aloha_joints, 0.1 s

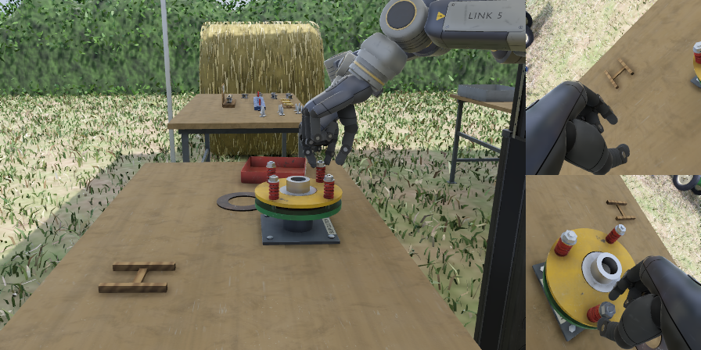R joints 46 71 -103 125 39 -67 53, 384 -56 152, 0 0 -100, 84 55 -1, 15, tips 15 26 124, 15 68 125, 7 43 72, -10 41 64, -21 39 59. L joints 82 90 -88 123 71 -61 36, 426 266 243, 0 0 -100, -99 17 0, 17, tips 15 -24 124, 15 -70 125, 6 -43 74, -10 -40 66, -21 -39 60. Torso joints 641. Base. Camera 552 991 424, -3 -96 -28, -100 3 -1
[1.437, 1.576, -1.530, 2.145, 1.236, -1.058, 0.630, 0.18, 0.015, -0.024, 0.124, 0.015, -0.070, 0.125, 0.006, -0.043, 0.074, -0.010, -0.040, 0.066, -0.021, -0.039, 0.060, 0.810, 1.238, -1.790, 2.175, 0.678, -1.163, 0.918, 0.15, 0.015, 0.026, 0.124, 0.015, 0.068, 0.125, 0.007, 0.043, 0.072, -0.010, 0.041, 0.064, -0.021, 0.039, 0.059, 0.641, 0.000, 0.000, 0.000]

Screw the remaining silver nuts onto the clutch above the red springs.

[1.438, 1.576, -1.530, 2.145, 1.236, -1.058, 0.631, 0.17, 0.015, -0.025, 0.124, 0.015, -0.069, 0.125, 0.006, -0.043, 0.074, -0.010, -0.040, 0.066, -0.021, -0.039, 0.060, 0.828, 1.257, -1.795, 2.165, 0.724, -1.107, 0.843, 0.16, 0.016, 0.026, 0.124, 0.015, 0.068, 0.125, 0.006, 0.043, 0.074, -0.010, 0.041, 0.065, -0.021, 0.039, 0.059, 0.641, 0.000, 0.000, 0.000]
